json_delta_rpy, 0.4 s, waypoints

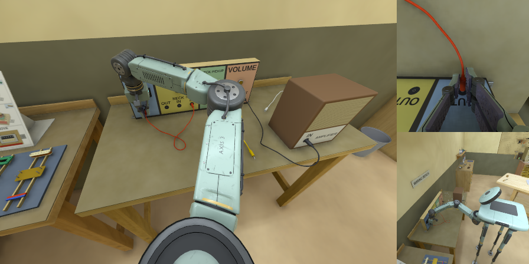R 800 233 64, 21 4 -98, -21 98 0, 11. Base. Head -2 45. Camera 237 -3 479, 71 -2 -70, -3 -100 0

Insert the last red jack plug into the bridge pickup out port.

{"arm": {"position": {"x": 12.9, "y": 2.1, "z": -0.2}, "rotation": {"roll": 0.5, "pitch": -1.7, "yaw": 0.0}, "grip": 0.00}, "base": {"forward": -0.1, "left": 0.0, "turn_left": 0.0}, "head": {"pan": 0.1, "tilt": 0.0}}
